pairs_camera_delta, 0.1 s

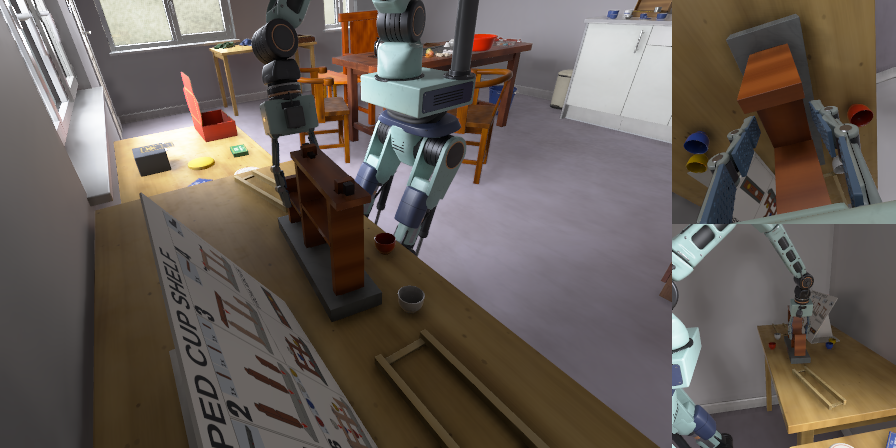R -65 -63 739, 17 95 27, 92 -25 30, 64. Base. Camera 459, -5 -84 -54

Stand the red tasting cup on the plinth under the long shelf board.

position x=-2 y=-10 z=-3 | base forward=+0 left=+0 turn_left=+0.0
